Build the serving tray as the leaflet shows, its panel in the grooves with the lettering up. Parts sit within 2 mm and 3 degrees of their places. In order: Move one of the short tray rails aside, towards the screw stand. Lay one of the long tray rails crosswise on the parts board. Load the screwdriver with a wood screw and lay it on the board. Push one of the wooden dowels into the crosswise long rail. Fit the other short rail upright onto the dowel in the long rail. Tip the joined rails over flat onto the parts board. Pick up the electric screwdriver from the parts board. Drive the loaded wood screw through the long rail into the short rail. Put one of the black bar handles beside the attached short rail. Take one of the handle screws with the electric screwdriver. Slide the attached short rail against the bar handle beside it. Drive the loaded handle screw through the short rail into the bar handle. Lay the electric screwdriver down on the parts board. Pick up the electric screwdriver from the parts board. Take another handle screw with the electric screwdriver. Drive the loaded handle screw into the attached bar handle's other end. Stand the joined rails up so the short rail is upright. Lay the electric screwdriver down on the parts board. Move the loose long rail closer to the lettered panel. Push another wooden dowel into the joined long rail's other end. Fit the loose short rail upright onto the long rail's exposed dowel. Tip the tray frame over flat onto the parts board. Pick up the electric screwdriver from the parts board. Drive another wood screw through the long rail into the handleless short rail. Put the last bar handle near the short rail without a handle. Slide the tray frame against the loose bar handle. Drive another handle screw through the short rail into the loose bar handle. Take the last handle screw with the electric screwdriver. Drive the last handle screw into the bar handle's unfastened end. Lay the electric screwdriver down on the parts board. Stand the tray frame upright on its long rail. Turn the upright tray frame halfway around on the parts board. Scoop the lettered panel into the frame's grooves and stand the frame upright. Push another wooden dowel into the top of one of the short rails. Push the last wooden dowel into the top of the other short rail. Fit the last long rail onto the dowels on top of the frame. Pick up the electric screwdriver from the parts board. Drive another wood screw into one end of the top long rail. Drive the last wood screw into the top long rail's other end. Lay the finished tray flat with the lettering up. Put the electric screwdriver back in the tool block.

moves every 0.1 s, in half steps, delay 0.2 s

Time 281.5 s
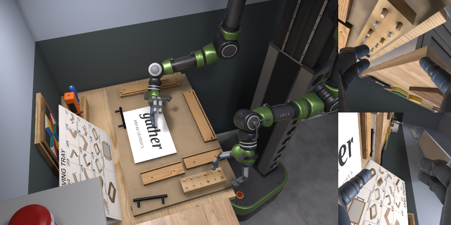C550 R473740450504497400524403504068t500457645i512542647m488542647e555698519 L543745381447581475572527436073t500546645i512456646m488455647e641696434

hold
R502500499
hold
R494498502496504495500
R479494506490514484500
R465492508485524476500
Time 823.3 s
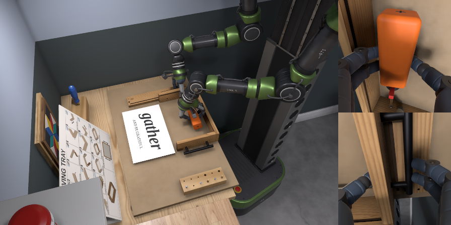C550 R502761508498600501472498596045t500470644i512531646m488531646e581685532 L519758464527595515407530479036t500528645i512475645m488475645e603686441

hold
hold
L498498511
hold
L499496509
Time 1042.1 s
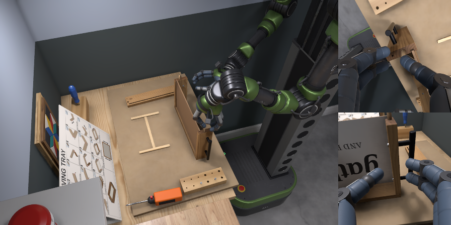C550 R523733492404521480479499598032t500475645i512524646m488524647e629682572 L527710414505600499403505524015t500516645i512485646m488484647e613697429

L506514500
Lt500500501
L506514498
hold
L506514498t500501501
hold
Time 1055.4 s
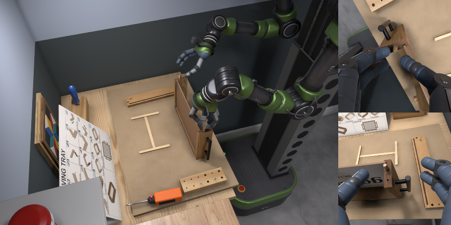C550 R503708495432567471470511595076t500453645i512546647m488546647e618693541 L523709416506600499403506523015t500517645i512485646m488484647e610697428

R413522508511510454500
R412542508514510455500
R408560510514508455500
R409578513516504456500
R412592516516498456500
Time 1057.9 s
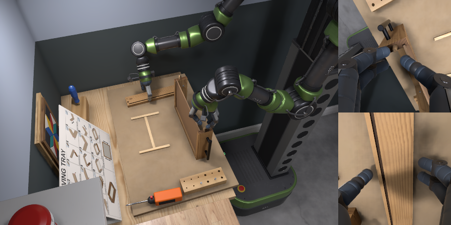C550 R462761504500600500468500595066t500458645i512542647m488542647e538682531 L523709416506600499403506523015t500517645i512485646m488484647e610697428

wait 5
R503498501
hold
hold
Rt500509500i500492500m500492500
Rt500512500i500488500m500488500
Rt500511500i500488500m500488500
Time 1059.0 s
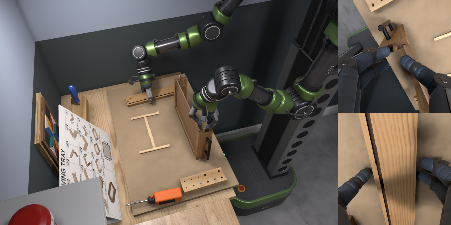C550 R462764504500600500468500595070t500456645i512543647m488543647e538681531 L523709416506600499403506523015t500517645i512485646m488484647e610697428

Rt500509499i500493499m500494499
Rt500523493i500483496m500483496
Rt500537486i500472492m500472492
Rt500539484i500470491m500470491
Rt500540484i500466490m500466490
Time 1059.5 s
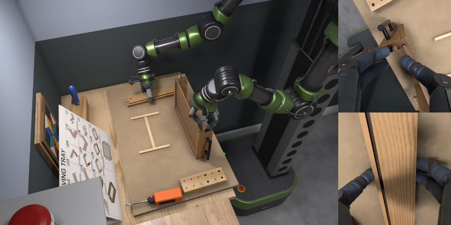C550 R462764504500600500468500595053t500465645i512536646m488536647e538681531 L523709416506600499403506523015t500517645i512485646m488484647e610697428

Rt500539484
hold
hold
R502474499 L503480501497502499500t500508500i500491500m500492500
R502454499 L503464501492504496500t500516500i500483500m500483500
R502440499 L503460503483508493500t500524500i500476500m500476500
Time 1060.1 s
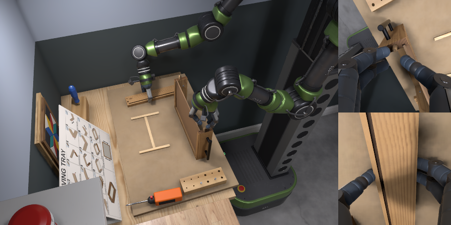C550 R462764504500600500468500595053t500466644i512536646m488536647e538681531 L523709416506600498403506524018t500518646i512484647m488483647e610697428

R504442501 L502472506473514489500t500524500i500476500m500476500
R504458501 L502484506465518485500m500483499
L503490508460520484500
L503492508460520483500
L505492507460520483500
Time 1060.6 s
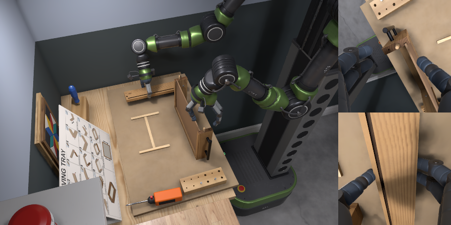C550 R462754504500600500468500595053t500466644i512536646m488536647e541684531 L524703416512597479407519530074t500546646i512456647m488455647e604696429

L504494505460520483500i500499500
L504492505458520483500
L505494507458520483500
L505494507458520483500
L505494507459518485500
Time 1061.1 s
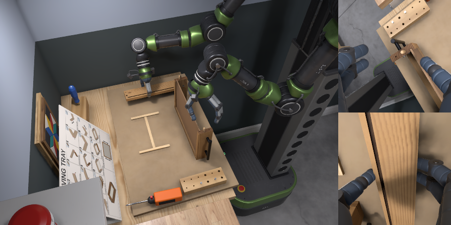C550 R462754504500600500468500595053t500466644i512536646m488536647e541683531 L524702417519584450415540535076t500547646i512454647m488454646e601695433

L505492507457516486500
R502496499502500499500 L505492507457514486500
L505492509455514486500
L506494506455514486500
L506494506455514486500
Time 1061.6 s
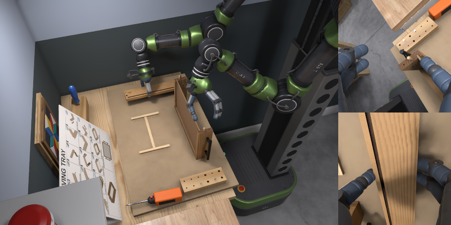C550 R462754504500600500468500595053t500466644i512536646m488536647e541683531 L524700418520565427423557530076t500547646i512454647m488454646e601695436

L506494506457514486500
L506492506457512486500
L507492508455512486500
L507490508454510485500
L506490511454510485500
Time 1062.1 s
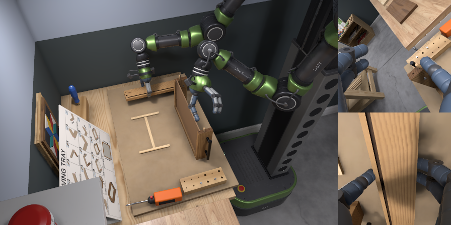C550 R462754504500600500468500595053t500466644i512536646m488536647e541683531 L525698419517537409432572516076t500547646i512454647m488454646e603695438

L506488511454510485500
L507488508455510486500
L507488508455508486500
L509488507454508485500
L510488509453506483500
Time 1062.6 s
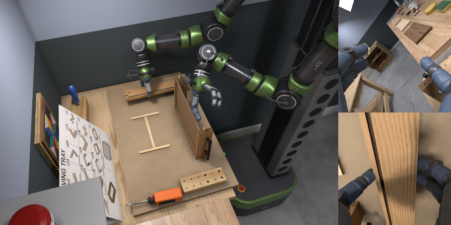C550 R462754504500600500468500595053t500466644i512536646m488536647e541683531 L526695421513504401441581496076t500547646i512454647m488454646e606696439

L510486511455506482500
L509484514455506482500
L510482516455504482500
R502494499 L512482515457504479500
R492478496499500498500 L514480516456504478500
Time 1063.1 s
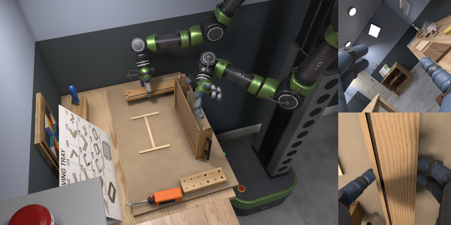C550 R462754504500600500468500595053t500466644i512536646m488536647e541683531 L527692423507471405451582471076t500547646i512454647m488454646e608696439

R482456492497502499500 L515478518458504477500
R469426484495502498500 L517476519457502475500
R462412482495502498500 L516478520462500476500
R469428484 L514484514472500482500
R484458491
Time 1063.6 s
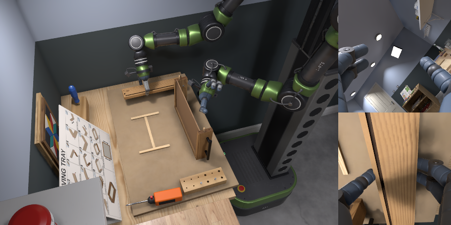C550 R458747502501600498469502595053t500466644i512536646m488536647e537681530 L529687427497443418463577448076t500547646i512454647m488454646e611697438

hold
hold
hold
hold
L502498499500500500500
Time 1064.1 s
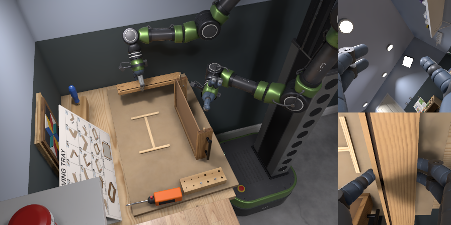C550 R455740501501600497469503595053t500466644i512536646m488536647e535679530 L530685429493436423468574441076t500547646i512454647m488454646e612697437

R499490498 L502496499497500499500
R485458488497502497500 L508490506486500490500
R471418478494504496500 L515484514474502482500
R463388467491504493500 L522480520466502476500
R466376459490506491500 L525476523463502473500
R478374450488508485500 L526476525462500471500
R494378441487510481500 L528476526460500472500
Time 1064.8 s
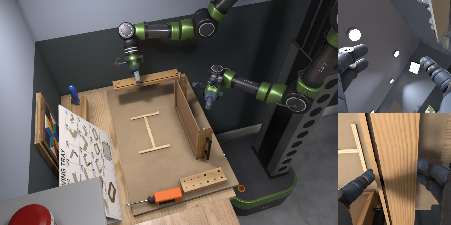C550 R450728497504600494471507596053t500466644i512536646m488536647e528673528 L531683431486427433474568432076t500547646i512454647m488454646e617697435

R515384435485512476500 L528476526460500472500
R536394430481512471500 L530478525458500472500
R561406427478512468500 L532480525458500472500
R579420429477512466500 L534482524457502475500
R595434434475508464500 L534482524458502477500
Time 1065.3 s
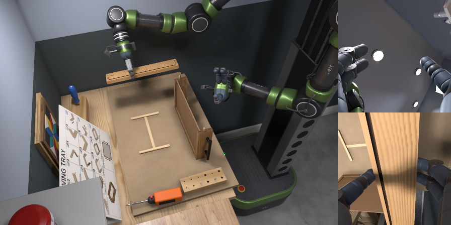C550 R451704484518597483481521596053t500466644i512536646m488536647e523668525 L536678437469416455487551415076t500547646i512454647m488454646e626697428

R606444439474506463500 L533482522458500477500
R614454444471502461500 L533484522458498477500
R619460451471500461500t500538485i500466489m500466488 L535486521456498478500
R621464459471496461500 L535488521455500480500
R625466464471494461500 L535490520455500480500
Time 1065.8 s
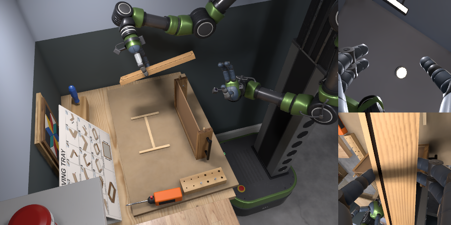C550 R472691471539585465493541591053t500466644i512536646m488536647e531675524 L542674443453414481494525403076t500547646i512454647m488454646e637696420

R626468468472492463500 L535490520455498480500
R630470471470488464500 L535490520457498479500
R630472477470486464500 L534490518457496479500
R629472480470484464500 L534490518457496479500
R626472485470484464500 L533492516455496480500
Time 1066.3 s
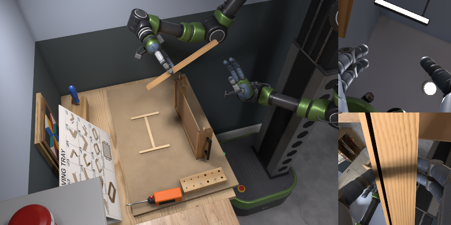C550 R497684463561564453502558581053t500466644i512536646m488536647e545685525 L548672448440420507496494400076t500547646i512454647m488454646e649691410

R625474487472482463500 L534492518455496480500
R624474490472480463500 L534492518455496482500
R622474490473480465500 L534492518457494481500
R616474491473480467500 L534494518457494479500
R605478492477482470500 L534494518456494478500
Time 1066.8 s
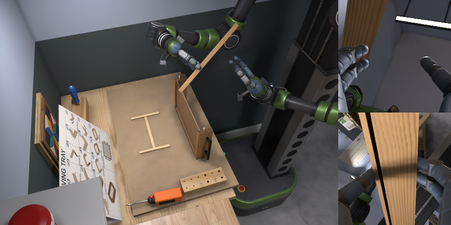C550 R524678460579537451509572569053t500466644i512536646m488536646e562692527 L554671451429436528496464407076t500547646i512454647m488454646e660684401

R585482495480484475500 L533494516458492477500
R565486498487488481500 L533492516458492477500
R538490499 L531494516460492476500
L532494518460492476500
L530494519460492478500
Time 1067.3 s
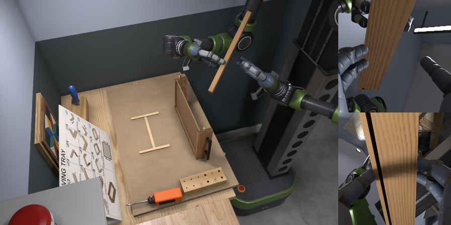C550 R543674459589515457515579559053t500466644i512536646m488536646e573695529 L561670455418459540492439421076t500547646i512454647m488454646e662675385

L528494518463492479500
L520494514471492483500
L517496511476494487500
L512498509
R504498505
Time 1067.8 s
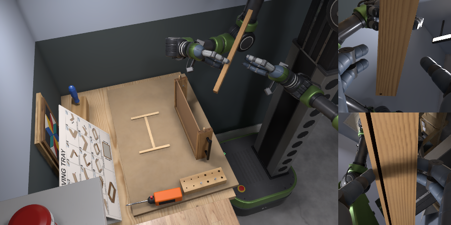C550 R544673458590514458516579559053t500466644i512536646m488536646e573696529 L565670458411483543485422439076t500547646i512454647m488454646e640668365

hold
hold
hold
hold
hold
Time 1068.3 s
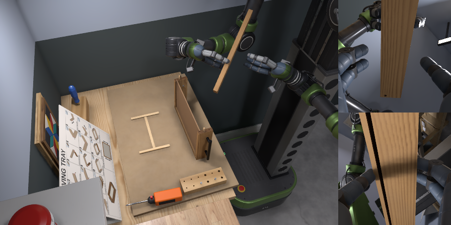C550 R544673459590514458516579559053t500466644i512536646m488536646e573696529 L567670458411486542485420442076t500547646i512454647m488454646e635668364

hold
R501500504 L502498506
hold
hold
hold
hold
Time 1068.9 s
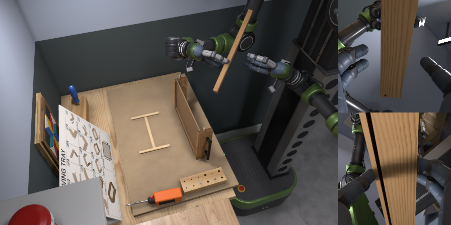C550 R544673459590514458516579559053t500466644i512536646m488536646e573696529 L566670459411486542485420442076t500547646i512454647m488454646e635668364

L483496512t500497500i500502500m500503500
L465492521499500498500t500488499i500509500m500510500
L448490527t500496500i500504500m500504500
L443488531t500501500i500501500m500499500
L446490528i500497500m500497500
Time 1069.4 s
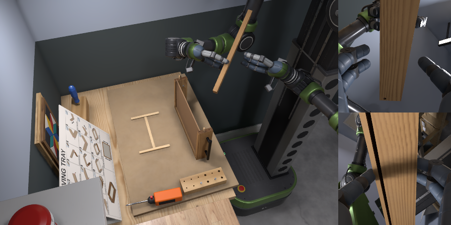C550 R544673459590514458516579559053t500466644i512536646m488536646e573696529 L560669461410487542484420442064t500540645i512460647m488460646e648671371

L455492522
L471496515m500499500
L486498507
L497498503500502500500
hold
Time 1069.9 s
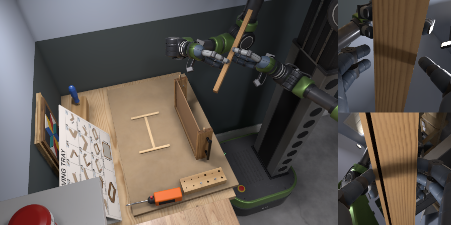C550 R544674459590514458516579559053t500466644i512536646m488536646e573696529 L553668465410487542484420442070t500544646i512457647m488457646e659677384

hold
hold
hold
hold
Lt500492500i500508500m500509500
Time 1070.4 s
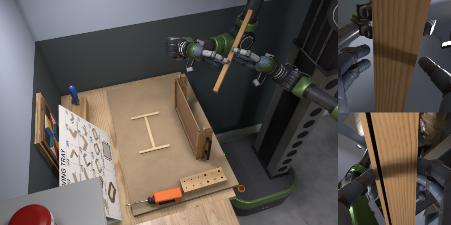C550 R544673459590514458516579559053t500466644i512536646m488536646e573696529 L553667465411487543483420442071t500545646i512457647m488457646e659676385

Lt500488500i500512500m500512500
Lt500488500i500512500m500512500
Lt500491498i500507499m500507499
Lt500477493i500517496m500517496
Lt500463486i500529492m500529492
Lt500461485i500531491m500531491
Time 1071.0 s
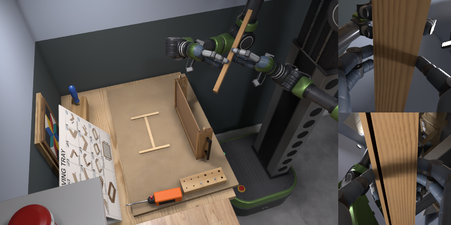C550 R544673459590514458516579559053t500466644i512536646m488536646e573696529 L553668465411487543483420442055t500536645i512464647m488464646e659676385

Lt500460484i500533490m500534490
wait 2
Rt500520495i500482496m500482496
Rt500499500i500499500m500499500
Rt500498500i500501500m500501500
Rt500497500i500502500m500502500
Rt500497500i500503500m500503500
Rt500492500i500507500m500507500
R503498503498500501500t500492501i500508500m500508500
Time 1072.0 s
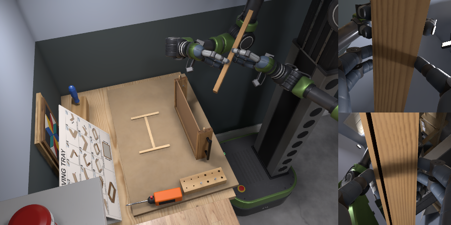C550 R544673459590514458516579559061t500462645i512540646m488540647e573696529 L553668465411487543483420442053t500535644i512464647m488465646e659676385

Ri500505500m500504500
Ri500501500
Rm500499500
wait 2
R481496511 L496518489500496494500
R459494523503502501500t500504500i500496500m500496500 L489538476499492490500
R442498533508506506500t500512500i500488500m500488500 L481566460495486480500
